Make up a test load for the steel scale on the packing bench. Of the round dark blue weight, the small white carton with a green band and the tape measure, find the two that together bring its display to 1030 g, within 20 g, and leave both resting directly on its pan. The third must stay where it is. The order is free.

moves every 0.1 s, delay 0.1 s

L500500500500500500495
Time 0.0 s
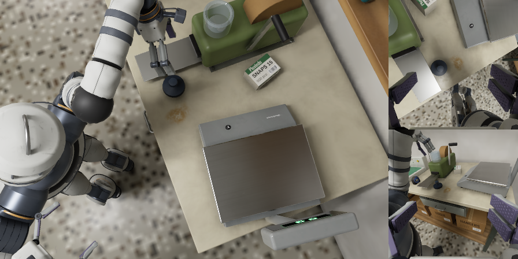C579 R428709235564535568569512429120e349724157 L484710344528591470492471405120e444674300

L499505501500503498500
L498513502500507495490
L497520504500511492500e500500501
L496524505500513490491e503501502
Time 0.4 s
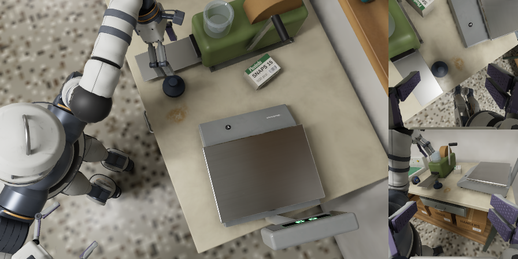C579 R428709235564535568569512429120e349724157 L483713345530590468484472406110e443674300

L495525505500514490500e504500505
L495525504501514490494e505499507
L495525505501514490500e506499510
L495526505501514490495e508499513
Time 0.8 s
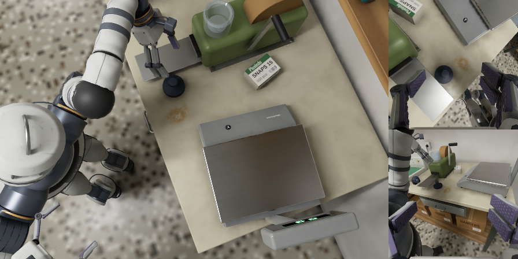C579 R428708235564535568569512429120e349724157 L481724346537584461461476411097e445674303

L495527505500515490500e509500516
L495526505500515490494e510500519
L495526505500514490500e511500521
L495525505501514490494e511500523
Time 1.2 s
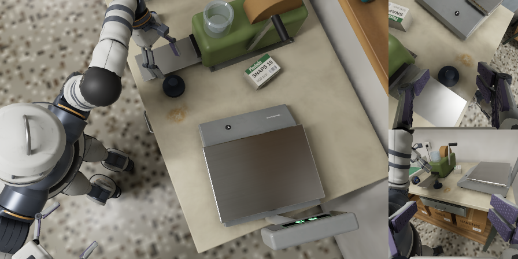C579 R428709235564535568569512429120e350725157 L479735349540578452440483422086e448674309

L495526505501514490500e512502525
L495526504501514490496e512504527
L496525505500514490500e511505528
L496523504500513491500e510506527
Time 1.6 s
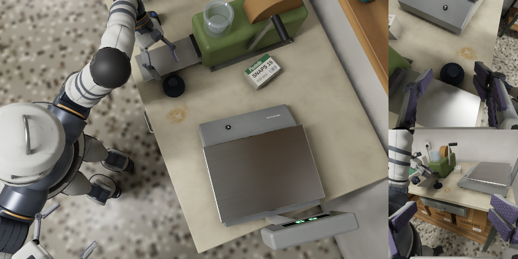C579 R428709235564535568569512429120e349724157 L477745350541573446426493434075e453674320

L496516503501509494500e507505519
L498506501501504497500
hold
L500500500
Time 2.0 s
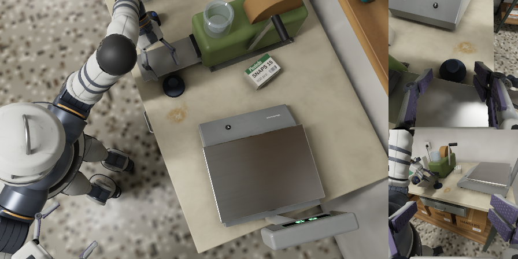C579 R428709235564535568569512429120e349724157 L476751351540569440417500444075e456676329

hold
L501502499500500501491
L504507495e512508494
L508514490500500500479e519514490
L511519485e518514489
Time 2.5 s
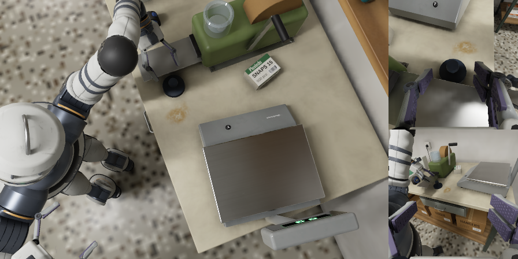C579 R428709235564535568569512429120e349724157 L477752351540570440417500444072e458677328

L511521484e513511491
L508518487
L505513491
L503506495
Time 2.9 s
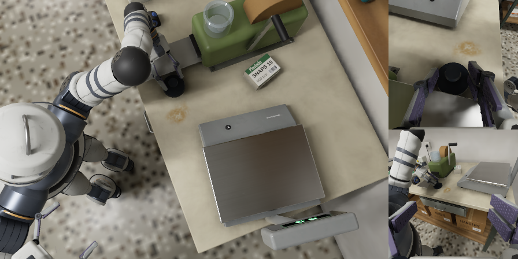C579 R428709235564535568569512429120e349724157 L481760345540569440417500445054e464682324

L501502499
hold
L500500501500500500463
L500500500
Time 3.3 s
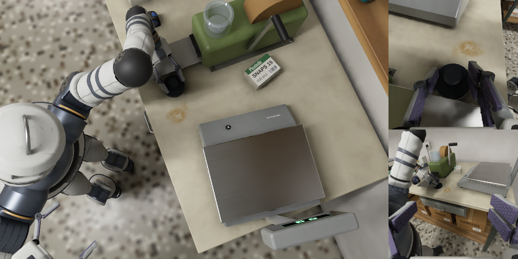C579 R428709235564535568569512429120e349724157 L481762344540569440417500444054e464682324

hold
hold
hold
hold
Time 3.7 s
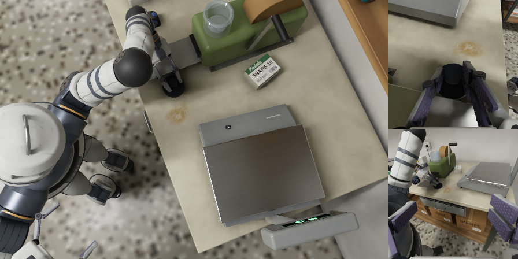C579 R428709235564535568569512429120e349724157 L481762344540569440417500444030e464682324

L501499499
L504494496
L508487492
L510477491
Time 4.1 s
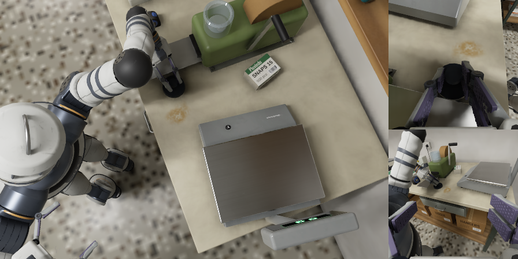C579 R429709235564535568569512429120e349724157 L482762343540570440417500444030e464682322

L508469492
L505465495
L503467497
L501479499
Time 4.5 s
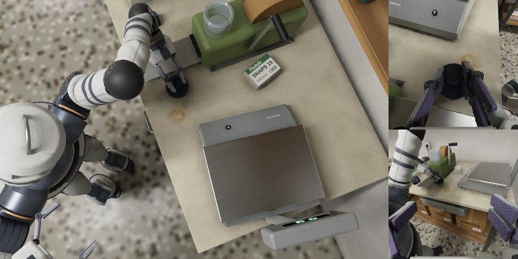C579 R429709235564535568569512429120e350724157 L485752340540570441417500444030e459679314

hold
L500499500
hold
hold
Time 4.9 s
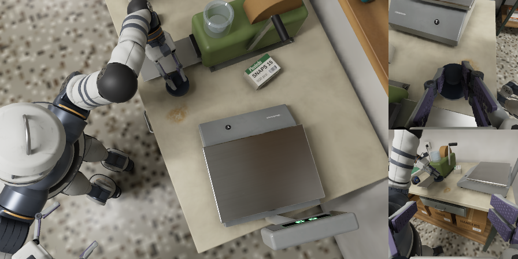C579 R429709235564535568569512429120e349724157 L486746340540570440417500444030e456678313

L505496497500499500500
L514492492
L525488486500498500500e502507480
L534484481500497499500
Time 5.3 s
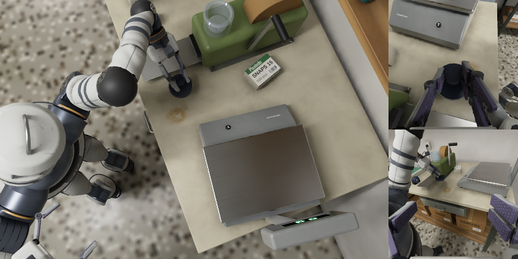C579 R429709235564535568569512429120e349724157 L490744337540570441417500444030e456678311

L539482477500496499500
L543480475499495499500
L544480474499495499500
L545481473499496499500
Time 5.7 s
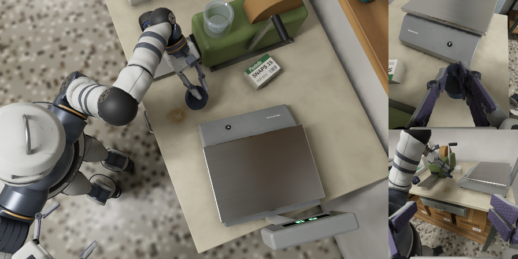C579 R428709235564535568569512429120e349724157 L506737328543570443421500439017e456682300

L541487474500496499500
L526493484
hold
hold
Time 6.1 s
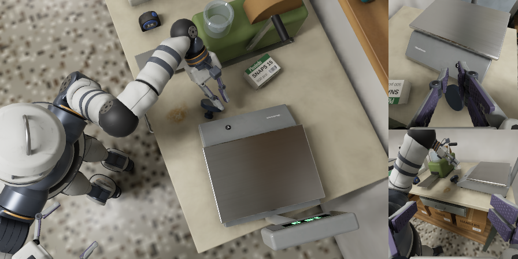C579 R429709235564535568569512429120e349724157 L519732319545570445423500436017e456685295

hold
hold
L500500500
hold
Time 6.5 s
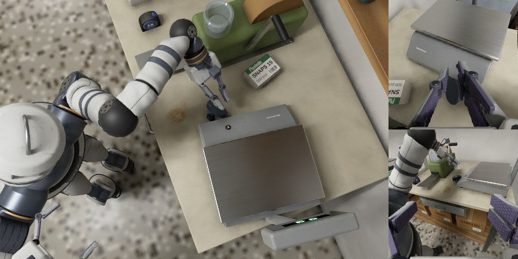C579 R429709235564535568569512429120e349724157 L519732319546570445423500436017e456685294

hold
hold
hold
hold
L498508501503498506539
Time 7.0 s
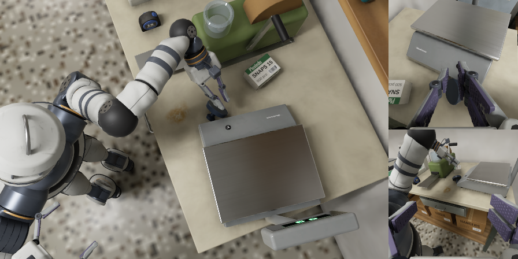C579 R428709235564535568569512429120e349724157 L519732319546570445423500436017e456685294

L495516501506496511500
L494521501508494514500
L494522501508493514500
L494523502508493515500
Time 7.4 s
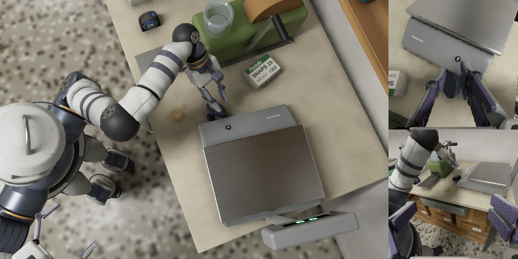C579 R429709235564535568569512429120e349724157 L518738320540579452427496432037e457688291

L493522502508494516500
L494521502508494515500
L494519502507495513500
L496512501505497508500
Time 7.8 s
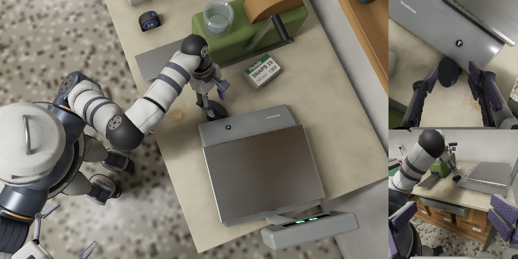C579 R428709235564535568569512429120e349724157 L515747321525590465435489425056e459693287

hold
hold
hold
L501507499
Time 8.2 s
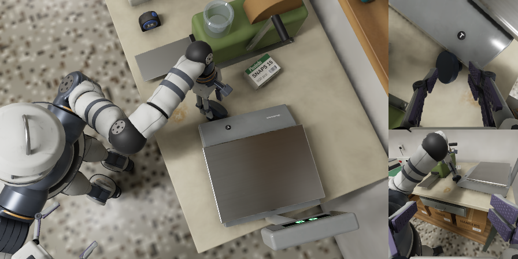C579 R428709235564535568569512429120e349724157 L514750321520593470438488422056e460696286

L502514498500501500500
L503519498
L503520499
L503516501
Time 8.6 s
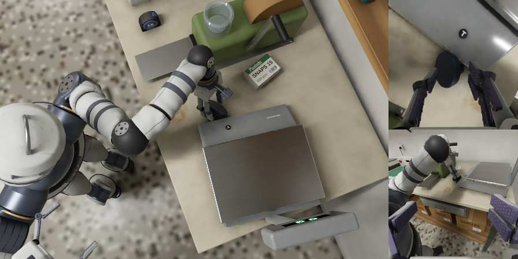C579 R428709235564535568569512429120e349724157 L515756320519593470438488423056e461698285

L503509502
L505503504
L507498506
L508495508
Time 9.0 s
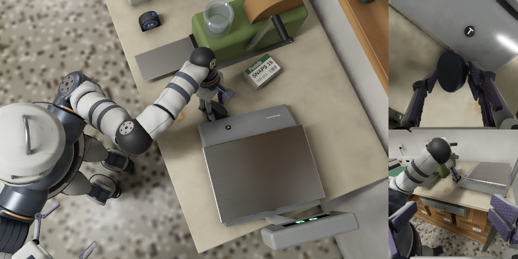C579 R428709235564535568569512429120e349724157 L517759321519593470437488423056e463699286

L509493509
L510493510
L511494511
L511496512
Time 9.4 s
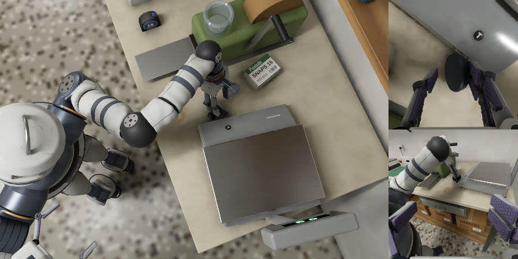C579 R428709235564535568569512429120e349724157 L521756325519593470437488423056e466699290

L512497513
L512499514
L512501515502499499500
L511503514503498498500
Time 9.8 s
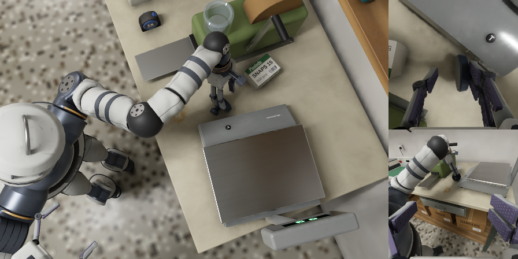C579 R428709235564535568569512429120e349724157 L525755330519593469437487423057e470698296

L510502513504497498500
L510501513505496498500
L510501514506495498500
L510502514507494497500
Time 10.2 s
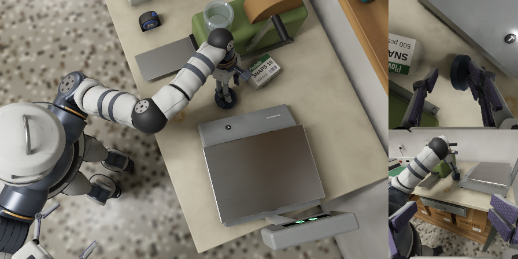C579 R428709235564535568569512429120e349724157 L530756336522595476441494420056e472700299

L510502514508494497500
L510501514509494498500
L510501513509493498500
L510500514509493498500
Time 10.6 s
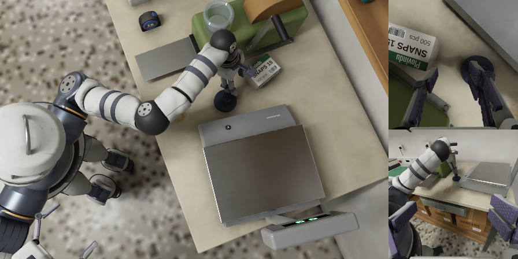C579 R428709235564535568569512429120e349724157 L534757342527596489448505415056e473702298

L509499513508494498500
L508495510505496499500
L505491507502498499500
L501484503
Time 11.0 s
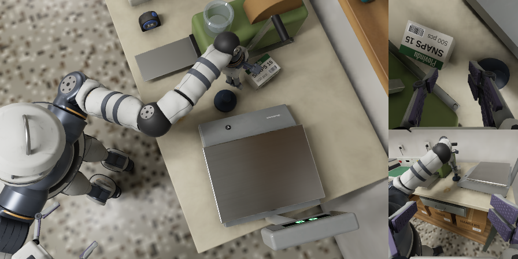C579 R428709235564535568569512429120e349724157 L538755347529596500455514412056e475705298

L497479500500500499503
L492481495497499495500e491490493
L487488492494497491507e487490486
L484495490491496488500e484489483
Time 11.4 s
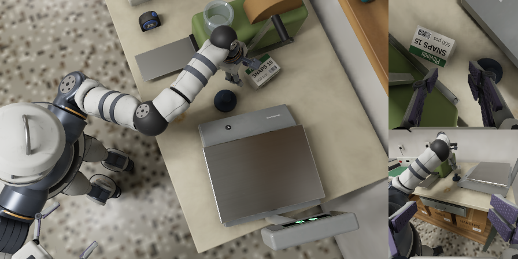C579 R429709235564535568569512429120e349724157 L536748346533594498457513411056e473702298

L483499490490496486510e484489485
L483500490490496486500
L482502490490496486504
L482501490490496487500
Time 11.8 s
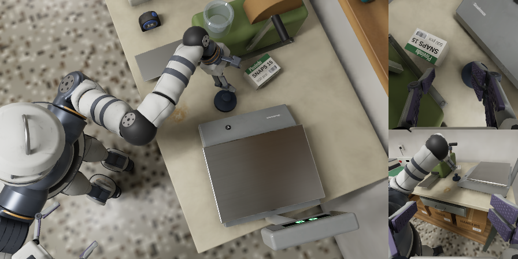C579 R428709235564535568569512429120e349724157 L529748342552584488464509407070e466697291

L482501491490496487503
L483501491490496487500
L485501491491496488500
L491501495
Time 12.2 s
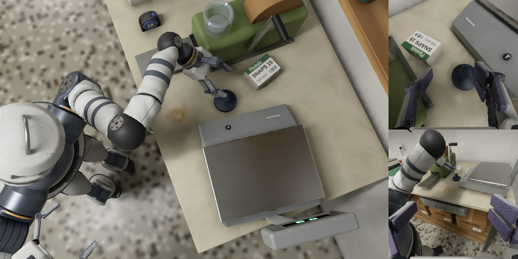C579 R428709235564535568569512429120e349724157 L522748339567572481471503404075e460693288

L497501498
hold
L501500500500500500500
hold
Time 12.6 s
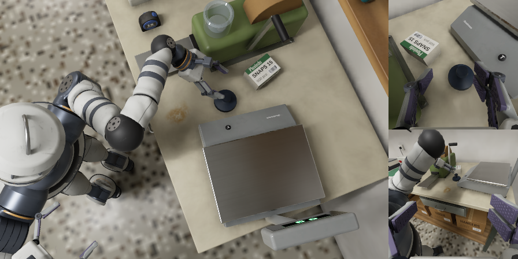C579 R428709235564535568569512429120e349724157 L520748337571567480473500404075e458693287

L500500500
L498503498500504500500
L496507493500511500500
L498513490500514500492
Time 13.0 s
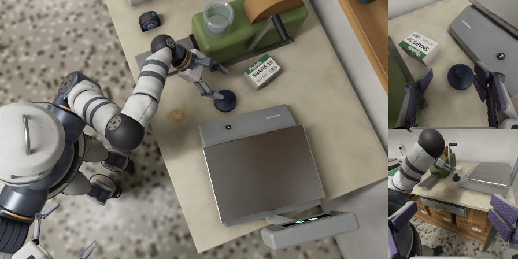C579 R428709235564535568569512429120e349724157 L520749337571567477469500405075e459693287

L502517489500511500500
L508519489499506500479
L512520490
L514519492500501500500
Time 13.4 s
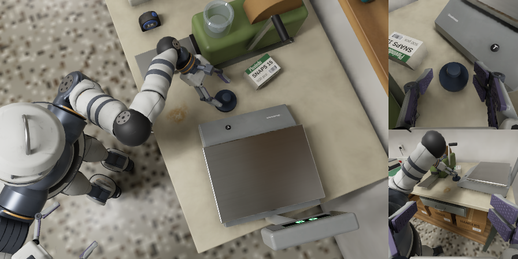C579 R428709235564535568569512429120e349724157 L521756332567567467456500410069e463694290

L512516494
L507510497
L503505499
hold
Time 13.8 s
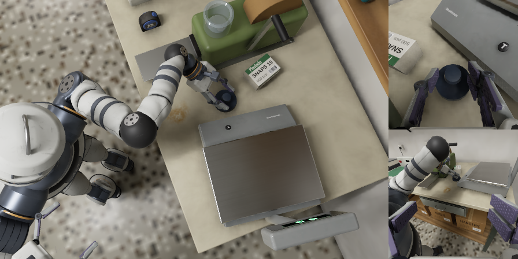C579 R428709235564535568569512429120e349724157 L525762330567567467456500410054e466698290

L500500500
L500500500500500500463
hold
hold
hold
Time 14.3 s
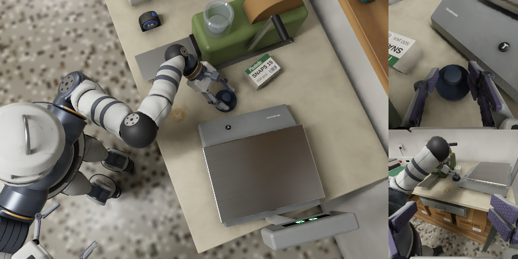C579 R428709235564535568569512429120e349724157 L526762330567567467456500410049e466699290

hold
hold
L500496500
L500490500
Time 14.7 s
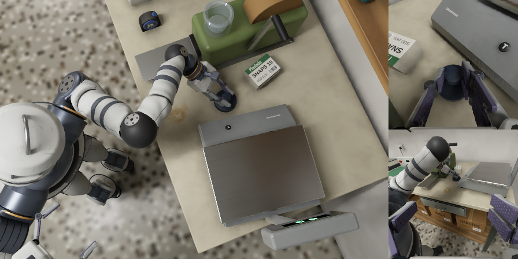C579 R428709235564535568569512429120e349724157 L526762330567567467456500410030e466699290

L500480499
L500471498
L500467497
L500469497
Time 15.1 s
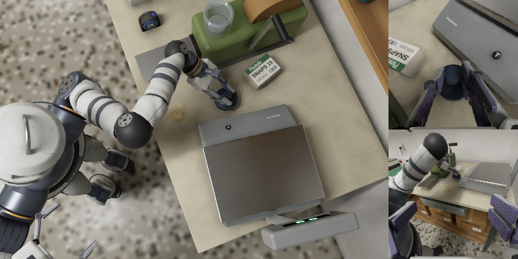C579 R429709235564535568569512429120e349724157 L526755330566567467456500410030e463696289

L500478497
L500489498
hold
hold
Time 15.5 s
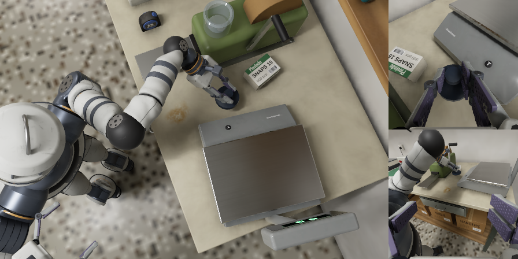C579 R429709235564535568569512429120e349724157 L526747329567567467456500410030e459692288

hold
L505492493500501500500
L512484486500502500500
L519476478500504500500
L523472473500505499500
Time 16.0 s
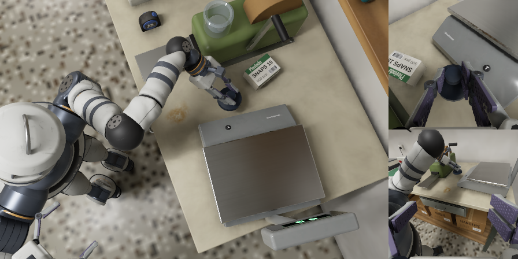C579 R429709235564535568569512429120e349724157 L528744326566567466455500411030e458692287

L527470469500506499500
L530470466499506499500
L532472464499506498500
L533475463499506498500
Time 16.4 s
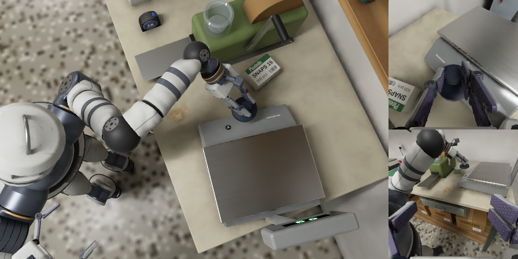C579 R429709235564535568569512429120e349724157 L539733314562568461448500415030e457692286

L533480462500506498500
L534484461500506499500
L535492460499506499500
L535500461499506498500
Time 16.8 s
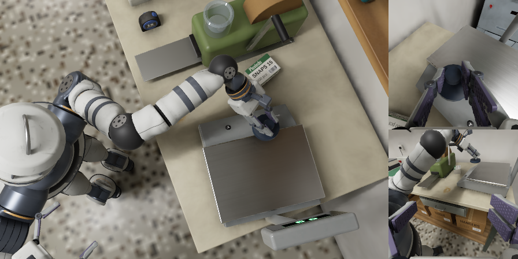C579 R429709235564535568569512429120e349724157 L553725298559568456440500420030e461694289

L532509465499505498500
L527515471499503498500
L518518481
L509518490
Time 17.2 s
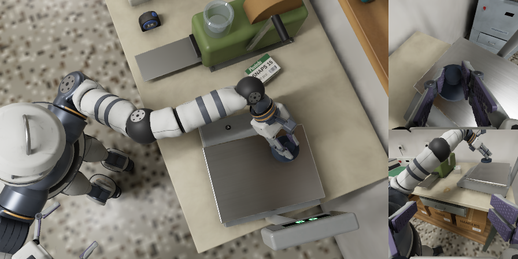C579 R429709235564535568569512429120e349724157 L566728283556568452435500424030e470701293

L503515498
L500512501
L499506501
L499502500
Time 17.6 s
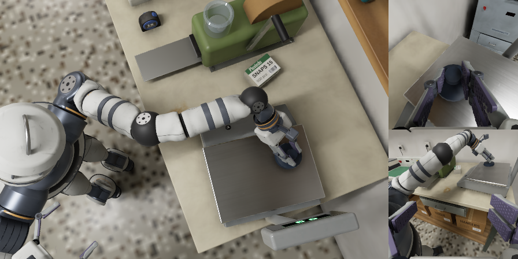C579 R429709235564535568569512429120e349724157 L569735280557567451435500424030e471705292

hold
hold
L499498500
hold
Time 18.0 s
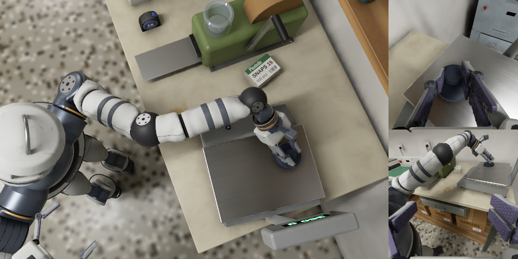C579 R429709235564535568569512429120e349724157 L569736280557567451435500424030e471705291

hold
hold
hold
hold
